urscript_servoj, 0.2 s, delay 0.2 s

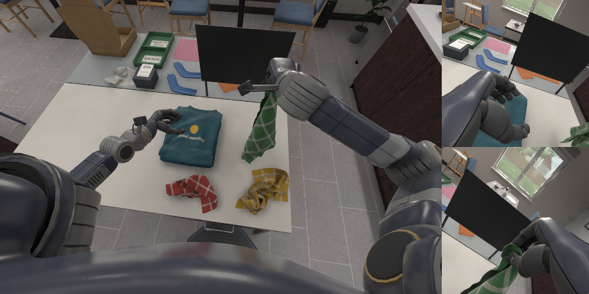R joints 35 64 -80 114 15 -84 63, 535 -76 1282, 38 2 -92, 92 6 38, 0, tips 15 46 121, 20 58 125, 4 57 124, -13 54 122, -28 56 109. L joints 103 49 -120 105 54 -16 54, 469 215 1121, 35 -74 -57, -90 -43 0, 52, tips 15 -13 124, 21 -80 126, 4 -80 125, -12 -81 122, -28 -83 110. Torso joints 840. Base. Head 8 62. Camera 97 10 1682, 46 7 -88, 14 -99 0
servoj([0.6066, 1.1193, -1.3928, 1.9965, 0.2591, -1.4588, 1.1056]) # right
rq_move(255) # right
set_thumb([0.015, 0.046, 0.121]) # right
set_index([0.020, 0.058, 0.125]) # right
set_middle([0.004, 0.057, 0.124]) # right
set_ring([-0.013, 0.054, 0.122]) # right
set_little([-0.028, 0.056, 0.109]) # right
servoj([1.8021, 0.8561, -2.0981, 1.8314, 0.9448, -0.2737, 0.9367]) # left
rq_move(116) # left
set_thumb([0.015, -0.013, 0.124]) # left
set_index([0.021, -0.080, 0.126]) # left
set_middle([0.004, -0.080, 0.125]) # left
set_ring([-0.012, -0.081, 0.122]) # left
set_little([-0.028, -0.083, 0.110]) # left
set_torso([0.840])
set_base([0.000, 0.000, 0.0000])
set_head([0.1411, 1.0805])

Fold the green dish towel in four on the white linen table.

servoj([0.4612, 1.1843, -1.3151, 1.9784, 0.2192, -1.7047, 1.2115]) # right
set_thumb([0.017, 0.057, 0.116]) # right
set_index([0.020, 0.048, 0.121]) # right
set_middle([0.004, 0.055, 0.123]) # right
set_ring([-0.013, 0.055, 0.122]) # right
set_little([-0.028, 0.057, 0.109]) # right
servoj([1.8026, 0.8565, -2.0969, 1.8339, 0.9446, -0.2767, 0.9378]) # left
rq_move(115) # left
set_little([-0.028, -0.082, 0.110]) # left
set_torso([0.839])
set_base([0.000, 0.000, -0.0002])
